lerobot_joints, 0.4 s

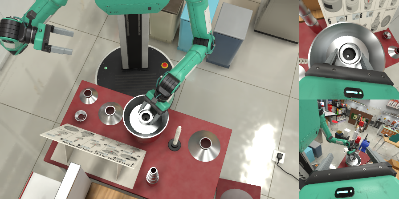R joints 27 46 15 129 -57 87 -47, 396 -242 561, 8 95 -32, 91 6 41, 110. L joints 14 15 -30 112 -149 74 -12, 551 37 155, 42 -50 -75, -77 -64 0, 68. Torso joints 787. Camera 1126 -10 1683, -40 4 -92, 6 100 2
{"right_j1.pos": 27.3, "right_j2.pos": 45.6, "right_j3.pos": 15.0, "right_j4.pos": 129.2, "right_j5.pos": -57.2, "right_j6.pos": 86.9, "right_j7.pos": -47.1, "right_grip.pos": 100, "left_j1.pos": 14.1, "left_j2.pos": 15.0, "left_j3.pos": -30.3, "left_j4.pos": 111.5, "left_j5.pos": -149.3, "left_j6.pos": 74.5, "left_j7.pos": -12.2, "left_grip.pos": 61, "t1.pos": 786.7}

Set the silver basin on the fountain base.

{"right_j1.pos": 27.3, "right_j2.pos": 45.6, "right_j3.pos": 15.1, "right_j4.pos": 129.2, "right_j5.pos": -57.2, "right_j6.pos": 86.9, "right_j7.pos": -47.1, "right_grip.pos": 100, "left_j1.pos": 12.6, "left_j2.pos": 15.3, "left_j3.pos": -30.8, "left_j4.pos": 109.2, "left_j5.pos": -149.7, "left_j6.pos": 70.7, "left_j7.pos": -13.6, "left_grip.pos": 52, "t1.pos": 786.8}
